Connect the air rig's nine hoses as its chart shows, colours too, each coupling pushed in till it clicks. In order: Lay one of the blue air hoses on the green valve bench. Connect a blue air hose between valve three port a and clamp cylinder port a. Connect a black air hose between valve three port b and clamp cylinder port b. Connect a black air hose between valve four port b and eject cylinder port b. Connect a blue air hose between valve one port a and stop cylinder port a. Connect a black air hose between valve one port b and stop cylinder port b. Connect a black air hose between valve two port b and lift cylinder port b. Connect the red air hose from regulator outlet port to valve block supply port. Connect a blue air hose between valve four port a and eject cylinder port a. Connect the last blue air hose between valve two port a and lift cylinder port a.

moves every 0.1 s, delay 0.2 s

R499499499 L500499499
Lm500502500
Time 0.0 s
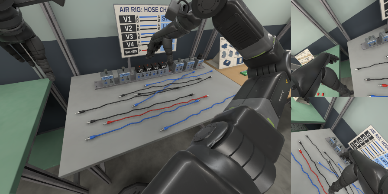C544 R514549351500600500433500574096t515488623i521606624m504606625r487607622l472604602e597540322 L426545327500600500567500426096t515512623i521394624m504394625r487393622l472396602e400527248 E457542

Li498500500m500519499r500511501l500502501
L499499498i496500500m500544485r500542494l502524507
Li495500500m502556462r502564467l506554496
Lm502542456r503552448l507562468
Li498500500m502519468r502523454l504539454
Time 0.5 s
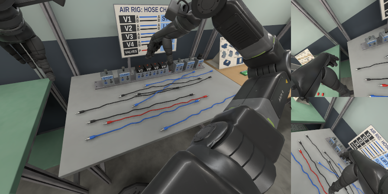C544 R514549351500600500433500574096t515488623i521606624m504606625r487607622l472604602e597540322 L426545326500600500567500426081t515512623i518394624m504438610r488436615l474421609e400527248 E457542

Lr501504475l502512462
Lm500501493
Lm500500495r500501497
Rm500498500 Lr500500498l500500498
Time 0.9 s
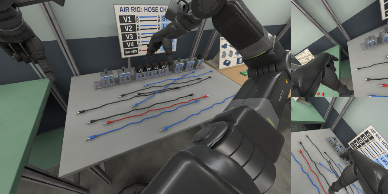C544 R514549351500600500433500574096t515488623i521606624m504606625r487607622l472604602e597540322 L426545326500600500567500426072t515512623i516395624m506457578r490460568l479461562e400527248 E457542

Ri498500500m500481499r500489501l500498501
Ri496500500m500456485r500458494l502476507
Ri495500500m502444462r502436467l506446496
Rm502458456r503448447l507438468
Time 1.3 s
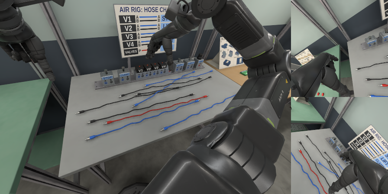C544 R514549351500600500433500574093t515488623i519606624m504585623r487591623l472598605e597540322 L426545326500600500567500426072t515512623i516395624m506456574r490460566l478461560e400527248 E457542

Ri498500500m502481468r502475456l504461454
Rl502488462
Rm500498493
Rm500500495r500501495l501500494
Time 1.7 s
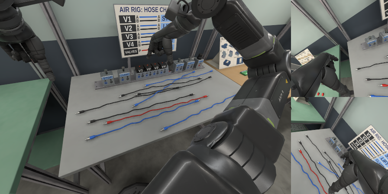C544 R514549351500600500433500574072t515488623i516605624m506544579r490539571l478539565e597540322 L426545326500600500567500426072t515512623i516395624m506456574r490460566l478461560e400527248 E457542

R500496498r500500498l500500498 L500496499
R500489498r500500498e503489496 L500489498e503502506
R501480498r500500498e505476493 L501480498e506500508
R500473498501500500500r500500498e507465490 L501473498e508495508
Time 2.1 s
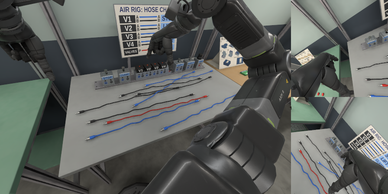C544 R514548351500600500433500574072t515488623i516605624m506544574r490539568l479539560e598539322 L426544327500600500567500426072t515512623i516395624m506456574r490460566l478461560e400527248 E457542

R500469498e506459488 L500470498e510489507
R499473498r500501499e505465490 L499474498e508489506
R499477499e504471493 L499478499e507489505
R499479500e503474495 L499479500e506488504
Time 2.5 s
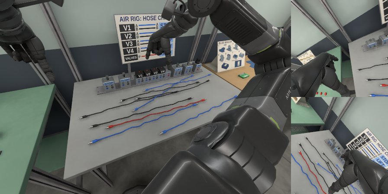C543 R512547353500600500433500574072t515488623i516605624m506544574r490540566l478539560e597533320 L424543329500600500567500426072t515512623i516395624m506456574r490460566l478461560e401533254 E457542

R499478500e503474496 L499479500e506488504
R499477499e502472496 L499479499e506488505
R499477499e502472496 L499478499e507489505
R499480499e502475497 L499481499e507492506
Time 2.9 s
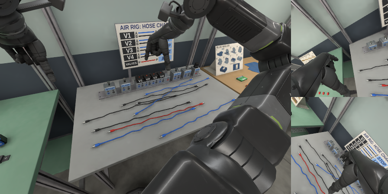C542 R510548355500600500433500574072t515488623i516605624m506544574r490540566l478539560e597531320 L422544331500600500567500426072t515512623i516395624m506456574r490460566l478461560e401538256 E457542

R498488499e502485499 L499489499e506500507
Le506504507
Re500501501 Le503504503
hold
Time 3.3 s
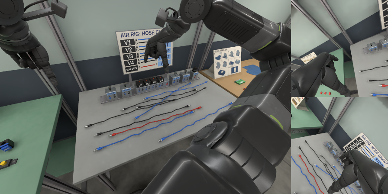C542 R509551356500600500433500574072t515488623i516605624m506544574r490540566l478539560e597531320 L421547332500600500567500426072t515512623i516395624m506456574r490460566l478461560e402545260 E457542

hold
R500497498500500500500
L500499498 E503501
E521506
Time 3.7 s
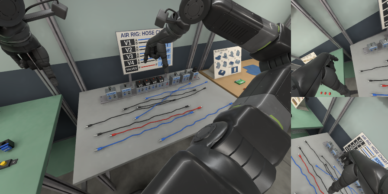C542 R509550356500600500433500574072t515488623i516605624m506544574r490540566l478539560e596530320 L421546332500600500567500426072t515512623i516395624m506456574r490460566l478461560e402544259 E457542

E551515
E585525
E612532
E623535
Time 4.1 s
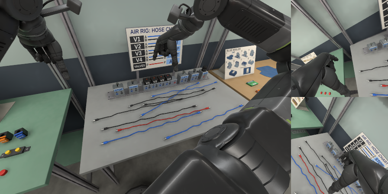C545 R530549353500600500446500584072t515488623i516605624m506544574r490540566l478539560e610530303 L439546343500600500554500416072t515512623i516395624m506456574r490460566l478461560e409544275 E466544

E618534
E593527
E557517
hold
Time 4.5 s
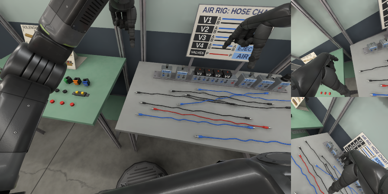C553 R583546325500600500491500600072t515488623i516605624m506544574r490540566l478539560e631527244 L498543360500600500509500400072t515512623i516395624m506456574r490460566l478461560e440541313 E494552

hold
hold
hold
hold
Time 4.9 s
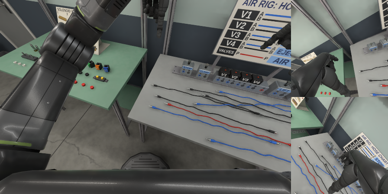C554 R592546317500600500501500600072t515488623i516605624m506544574r490540566l478539560e631527231 L511543360500600500499500400072t515512623i516395624m506456574r490460566l478461560e448540319 E500554

hold
R499500500
R499504500e500504499 L499504500e503507500
R499511500e499509498 L499511500e503514501
R498514499e499514498 L499516499e502518501
R498511499e499513499 L499512499e501512501
Re499506499
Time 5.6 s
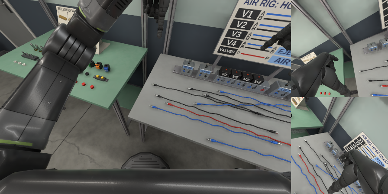C554 R592547317500600500501500600072t515488623i516605624m506544574r490540566l478539560e631527231 L511543359500600500499500400072t515512623i516395624m506456574r490460566l478461560e449542319 E500554

L498499499
hold
hold
hold
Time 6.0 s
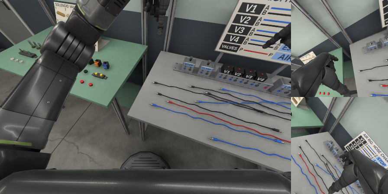C555 R592546317500600500501500600072t515488623i516605624m506544574r490540566l478539560e631525230 L511542359500600500499500400072t515512623i516395624m506456574r490460566l478461560e448540319 E500554

hold
L500499500501500500500
L501497500503502501500
L503494500506504503500
L506490501509507506500
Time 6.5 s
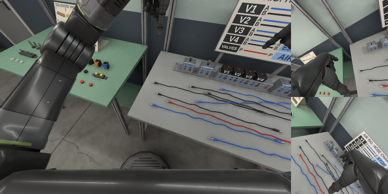C555 R592546317500600500501500600072t515488623i516605624m506544574r490540566l478539560e631525230 L511542359499600501498501400072t515512623i516395624m506456574r490460566l478461560e448540319 E500554

L509486502512509508500
L512483502516513511500e500482497
L514480502520515514500e499479496
L516477502523517517500e499477495
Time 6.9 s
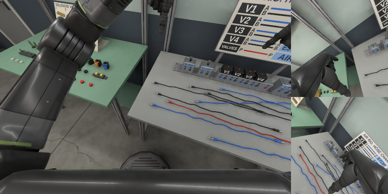C555 R592546317500600500501500600072t515488623i516605624m506544574r490540566l478539560e631525230 L514537360490598517486515402072t515512623i516395624m506456574r490460566l478461560e449536318 E500554

L520474501525519520500e502476494
L523471499528521525500e503474493
L526471496531523530500e503473492
L528472493533524535500e502471490
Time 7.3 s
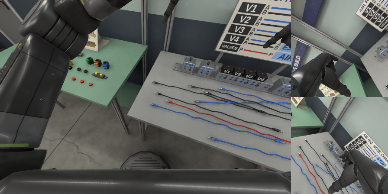C555 R592545317500600500501500600072t515488623i516605624m506544574r490540566l478539560e631525230 L521527363475582552456538419072t515512623i516395624m506456574r490460566l478461560e449527316 E500554

L529473491534523539500e501467487
L531475488536523543500e501465484
L532480484537523547500e501464482
L531488481538522552500e501464480
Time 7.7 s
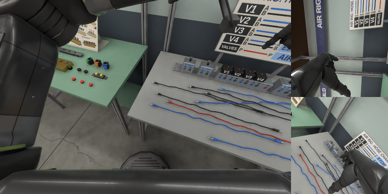C555 R592546317500600500501500600072t515488623i516605624m506544574r490540566l478539560e631525230 L533515361467532589416533457072t515512623i516395624m506456574r490460566l478461560e449514311 E500554

L528496481539520556500e500464477
L524506482539519560500e500464475
L518516484539518562500e499465472
L510523488537518561500e496467472
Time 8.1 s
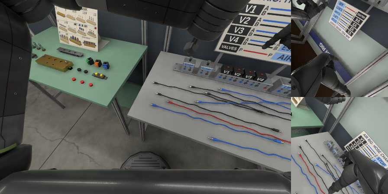C555 R592546317500600500501500600072t515488623i516605624m506544574r490540566l478539560e631525230 L546510354495465594404477487072t515512623i516395624m506456574r490460566l478461560e449500303 E500554

L503527493531519555500e491475477
L500523496523521544500e485484485
L499521494516523536500e481493493
L500524487513525533500e481498498
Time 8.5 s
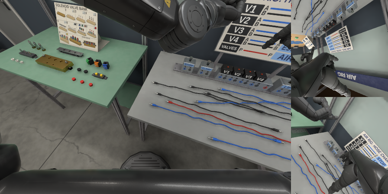C555 R592546317500600500501500600072t515488623i516605624m506544574r490540566l478539560e631525230 L551519349551445566438423484072t515512623i516395624m506456574r490460566l478461560e445490294 E500554

L499530480514526534500
L496538474518528538500
L488545472521529541500
L479549474522529542500
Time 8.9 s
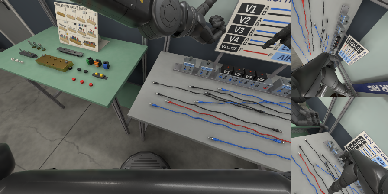C555 R592546317500600500501500600072t515488623i516605624m506544574r490540566l478539560e631525230 L553531341590468531473406481072t515512623i516395624m506456574r490460566l478461560e438490294 E500554

L468551480522527542500e492498497
L459550487521525542500e492498497
L452547494520523541500e493498497
L447541500518521540500e494499497
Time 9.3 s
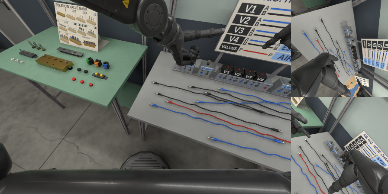C555 R592546317500600500501500600072t515488623i516605624m506544574r490540566l478539560e631525230 L542553331598520493514412454072t515512623i516395624m506456574r490460566l478461560e434489293 E500554

L444535505517519539500e494499498
L442528510515516537500e495499498
L442520513514514535500e495498498
L444514514512512533500e496499497
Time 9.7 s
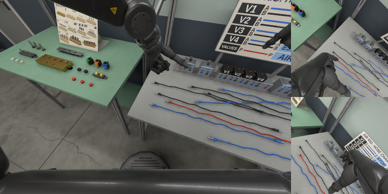C555 R592546317500600500501500600072t515488623i516605624m506544574r490540566l478539560e631525230 L520569332571567481537440429072t515512623i516395624m506456574r490460566l478461560e431489292 E500554

L448508514511510530500e497499498
L453504514510508526500e498499498
L459500513508506523500e498498498
L464498512507505520500e499499499
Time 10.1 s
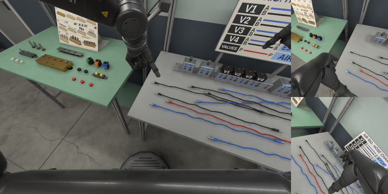C555 R592546317500600500501500600072t515488623i516605624m506544574r490540566l478539560e631525230 L498574338536592486544470416072t515512623i516395624m506456574r490460566l478461560e428488291 E500554

L470497510506504517500e499500499
L477496508504503513500e499500499
L483497505503501509500
L489497504502500506500
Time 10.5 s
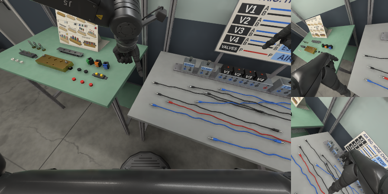C555 R592546317500600500501500600072t515488623i516605624m506544574r490540566l478539560e631525230 L486574343513599492544488411072t515512623i516395624m506456574r490460566l478461560e427488290 E500554

hold
hold
hold
hold
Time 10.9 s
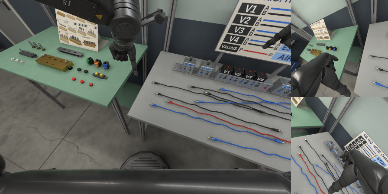C555 R592546317500600500501500600072t515488623i516605624m506544574r490540566l478539560e631525230 L483573344507600494545492411072t515512623i516395624m506456574r490460566l478461560e428488290 E500554

R499499501501500500500
R501498503502499499500
R502497506505498498500e501504499
R504496510507498496500e501503498
R505495513510497495500e501505498
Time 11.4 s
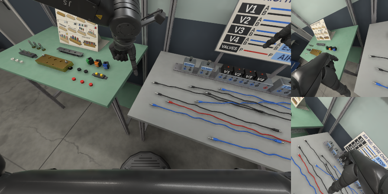C555 R593545318501600503500497600072t515488623i516605624m506544574r490540566l478539560e631526230 L483573344507600494545492411072t515512623i516395624m506456574r490460566l478461560e428488290 E500554

R507493516512496494500e502508499
R508491518514494492500e503510498
R509489520516493490500e503512499
R508487522518492488500e503512499
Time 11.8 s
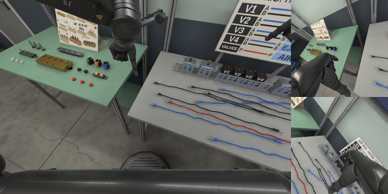C555 R596543324508598518494483598072t515488623i516605624m506544574r490540566l478539560e632528229 L483573344507600494545492411072t515512623i516395624m506456574r490460566l478461560e428488290 E500554

R507484523520492486500e503513499
R506480524522491484500e503514500
R504477524523489481500
R501473523525488479500e503516502
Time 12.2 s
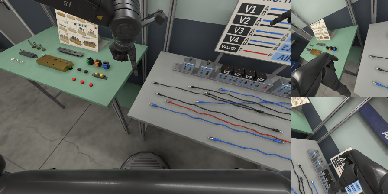C555 R601536335524585547475459588072t515488623i516605624m506544574r490540566l478539560e633533229 L483573344507600494545491411072t515512623i516395624m506456574r490460566l478461560e428488290 E500554

R497470521526488476500e503515502
R493468518527488473500e502513503
R490468514527488470500e501512504
R488469510526490468500e502511501
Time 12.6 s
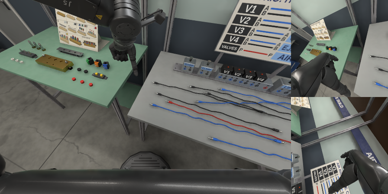C555 R601525343536558573450446568072t515488623i516605624m506544574r490540566l478539560e634539230 L483573344507600494545492411072t515512623i516395624m506456574r490460566l478461560e428488290 E500554

R489473506524493467500e502509499
R491477502522496466500e501507498
R492480499521498465500e501507497
R491484497520500464500e500505497
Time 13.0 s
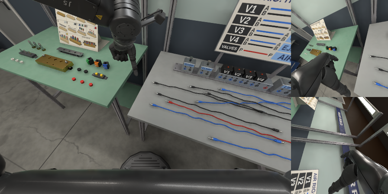C555 R597512346544508590419461543072t515488623i516605624m506544574r490540566l478539560e635543231 L483573344507600494545491411072t515512623i516395624m506456574r490460566l478461560e428488290 E500554

R488487495520500463500e501505494
R484491493519500461500e501506494
R480494491518500460500e501507495
R476499490518500459500e501508496
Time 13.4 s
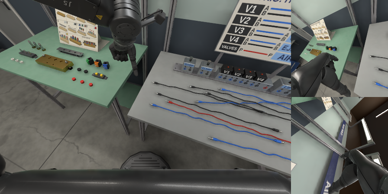C555 R593507344538469587408490537072t515488623i516605624m506544574r490540566l478539560e635545229 L483573344507600494545492411072t515512623i516395624m506456574r490460566l478461560e428488290 E500554

R473504490518499458500e501508497
R470510490517498457500e501508498
R466515490517497455500
R458522490517494451500
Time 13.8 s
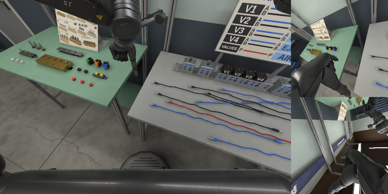C555 R583507340510436576414533539072t515488623i516605624m506544574r490540566l478539560e635548228 L483573344507600494545491411072t515512623i516395624m506456574r490460566l478461560e428488290 E500554

R448530492518489445500
R443538494517485441500
R447544496516481440500
R456550497515480441500
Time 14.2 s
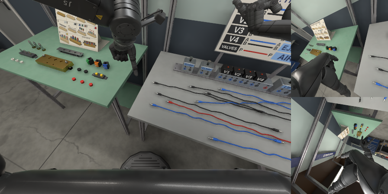C555 R562518336452433557448574543072t515488623i516605624m506544574r490540566l478539560e635549233 L483573344507600494545492411072t515512623i516395624m506456574r490460566l478461560e428488290 E500554

R467554496514479444500
R477557494513478446500
R487559491512477446500
R496556488512477447500e496491524 Le500500500
